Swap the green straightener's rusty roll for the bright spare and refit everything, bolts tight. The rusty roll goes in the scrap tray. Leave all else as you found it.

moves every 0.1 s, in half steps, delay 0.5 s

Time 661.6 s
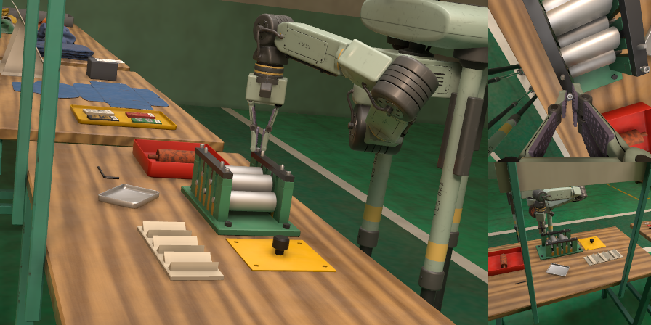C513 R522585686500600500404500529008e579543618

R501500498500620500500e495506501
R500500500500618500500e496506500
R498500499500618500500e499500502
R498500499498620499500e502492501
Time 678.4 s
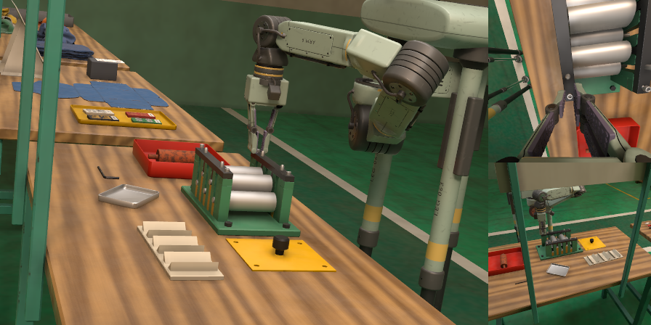C513 R522586686500600500407500463014e587530623

R500500500500598500500
R498500499500620500500
R500500500500622500500
R501500498500620500500e473544486
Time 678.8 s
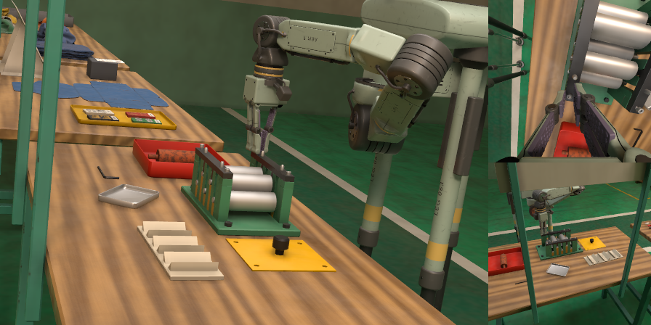C513 R522586686500600500413500451014e588529624

R501500498500620500497e493514496
R499502497500622500500e500502500
R498502499500620500500e500500500
R498502499500620500500e499498502
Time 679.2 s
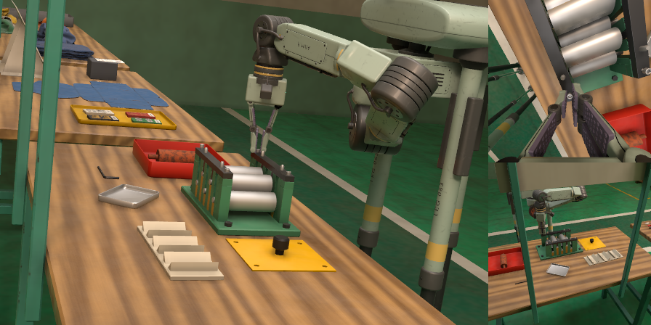C513 R522586686500600500404500526008e579543618

R498502499500618500500e500500500
R498502499500620500500e498504499
R498502499500622500500e497502501
R498502499500620500500e499498502
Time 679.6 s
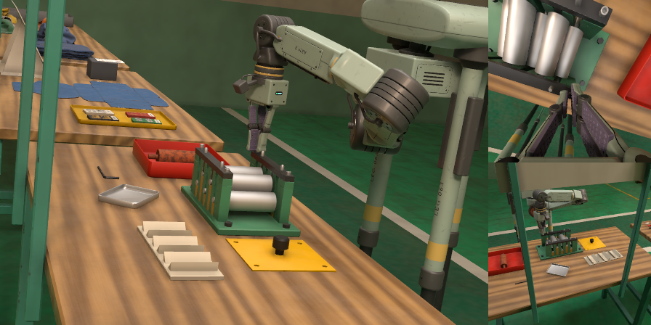C513 R522586686500600500459500591005e578545618

R500502500500620500500e503494502
R500500500500620500500e501494503
R500500500500618500500e494506499
R500500500500618500500e494508499
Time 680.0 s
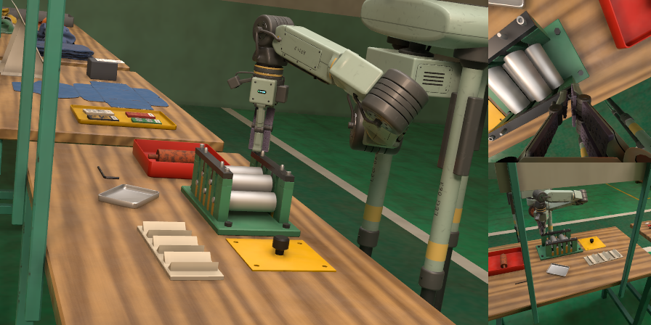C513 R522586686500600500544500590005e578545618

R500500500500622500500e500500500
R501502498500620500500e505492503
R501502498500624500500e506492501
R501502498499622502500e496506500
